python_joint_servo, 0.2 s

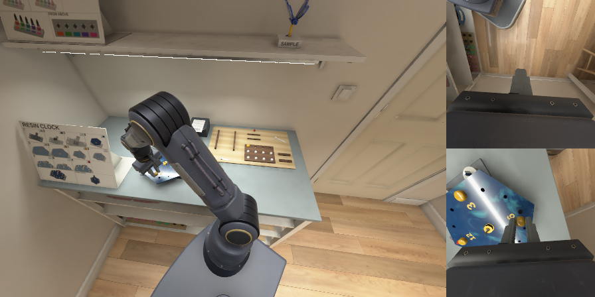R joints -28 43 -33 92 3 50 -7, 508 -181 74, 1 0 -100, -13 99 0, 19. L joints 61 -33 12 120 -6 76 -21, 171 380 251, 1 0 -100, -48 88 0, 0. Torso joints 534. Base. Head -54 49. Camera 18 -63 686, 39 -53 -75, -81 -59 0
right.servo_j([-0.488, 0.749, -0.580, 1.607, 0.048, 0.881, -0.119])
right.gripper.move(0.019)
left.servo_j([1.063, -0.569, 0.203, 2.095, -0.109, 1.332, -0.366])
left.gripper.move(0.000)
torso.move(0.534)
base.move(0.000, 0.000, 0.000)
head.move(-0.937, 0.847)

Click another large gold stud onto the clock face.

right.servo_j([-0.484, 0.749, -0.580, 1.608, 0.048, 0.880, -0.122])
right.gripper.move(0.000)
head.move(-0.935, 0.847)
